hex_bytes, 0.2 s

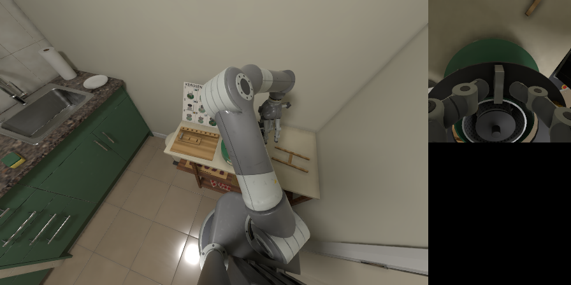R 291 647 523, 2 100 -7, 14 -7 -99, 25, tips 0 -26 175, 30 102 172, 0 23 178, -30 103 172. Base. Camera 1707, 0 84 54, 100 0 0

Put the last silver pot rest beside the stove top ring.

7E280C6CE7FF8027E5BCD80080080080085C7B980080080080083F7CE800800800
